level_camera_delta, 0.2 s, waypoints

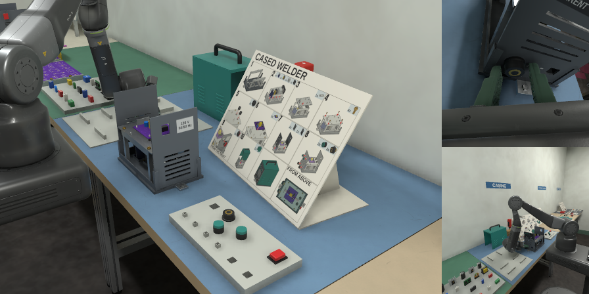R -207 502 1095, 28 44 -85, -72 -50 -49, 34. Base. Camera 1339, 0 44 90, 100 0 0

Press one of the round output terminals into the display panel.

R496490513500501500500 B500500500
